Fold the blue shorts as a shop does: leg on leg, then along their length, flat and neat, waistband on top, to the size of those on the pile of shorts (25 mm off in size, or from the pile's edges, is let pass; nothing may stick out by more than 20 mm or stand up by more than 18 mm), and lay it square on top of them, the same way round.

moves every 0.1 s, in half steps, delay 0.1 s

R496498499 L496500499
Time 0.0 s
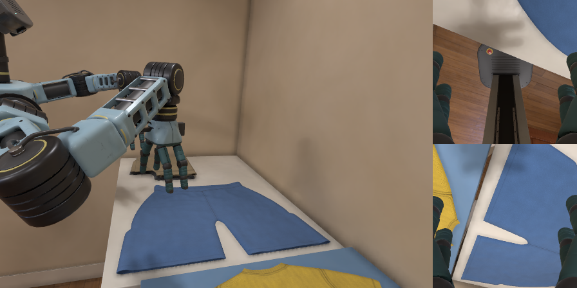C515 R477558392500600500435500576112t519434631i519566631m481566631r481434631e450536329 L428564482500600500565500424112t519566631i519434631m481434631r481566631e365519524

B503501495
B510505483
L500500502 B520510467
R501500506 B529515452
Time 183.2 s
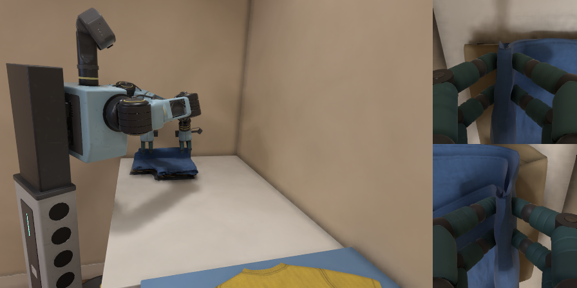C515 R418601571491595530471469590004t519488629i519509628m481509628r481489629e477530502 L466600585501595532526531409007t518512629i519489629m481489629r481510629e391528569

R491522519 L493522519
R493522517 L493522519
R493520517 L493520517
R496518516 L493516517502500500500
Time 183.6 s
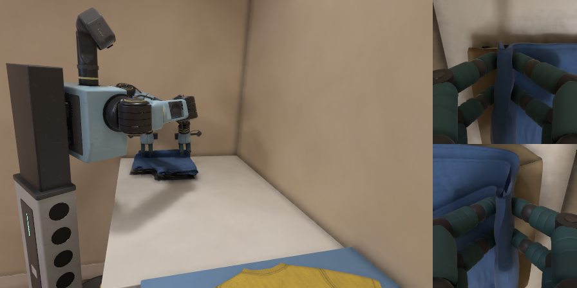C515 R417605575491595531471468590004t519488629i519509628m481509628r481489629e473533504 L465604589501594533526532409007t518512629i519489630m481489629r481510629e391530570

R497510510i500477487 L495510509r500491497
R497504504
hold
L500500498
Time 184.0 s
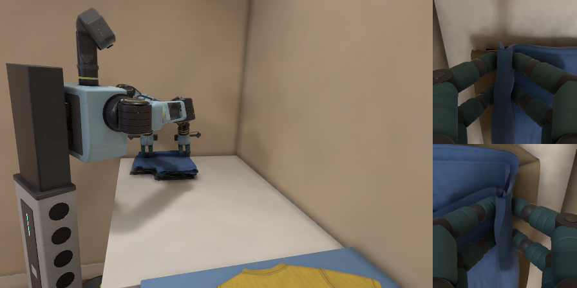C515 R416607577491595531471468590004t519488629i519509628m481509628r481489629e471535504 L464606591501594534526532409007t518512629i519488630m481489629r481510629e390531570

hold
Lr500491496
hold
hold
R501500496
L501500496
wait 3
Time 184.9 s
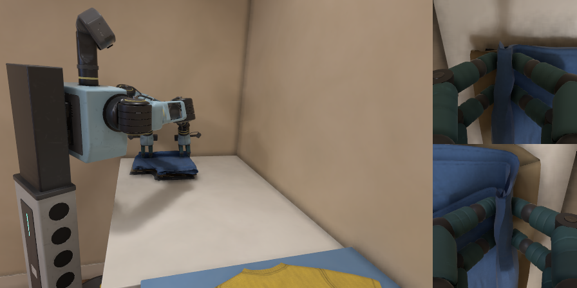C515 R416607576491595531471468590004t519488629i519509628m481509628r481489629e471535504 L464607591501594534526532409007t518511629i519488630m481489629r481510629e391532570

hold
hold
R500500498
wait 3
Le505496497
Le509484493
Le514474490
hold
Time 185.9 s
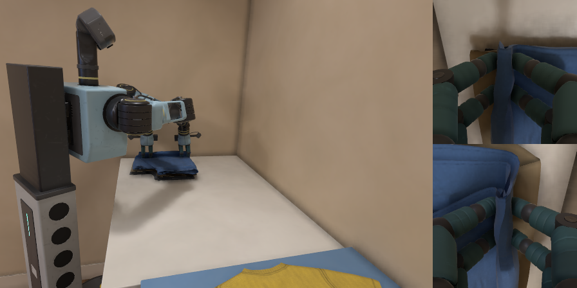C515 R417607576491595531471468590004t519488629i519509628m481509628r481489629e471535504 L464607591501594534526532409007t518511629i519488630m481489629r481510629e391530570

R500500500 L498498502498500500500
R497500504498500500500 L497500504
R495500507 L497500508496500499500
R495500507496500499500 L495500507
